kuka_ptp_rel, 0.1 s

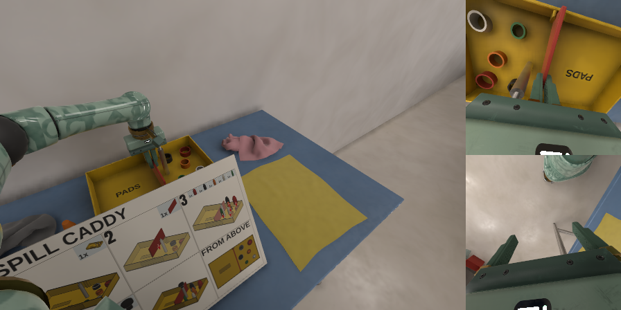R joints 94 78 -79 140 -123 119 -157, 306 -300 231, 0 0 -100, 0 100 0, 110. L joints 77 65 -86 73 115 -92 95, 479 503 74, -2 -1 -100, -87 49 1, 5. Torso joints 371. Base. Head 26 41. Camera 130 36 566, 68 33 -66, 43 -90 0

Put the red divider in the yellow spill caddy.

L: PTP_REL {A1 -0.08, A2 -0.10, A3 0.01, A4 -0.20, A5 0.04, A6 0.06, A7 -0.13}
L: GRIP(15.2)
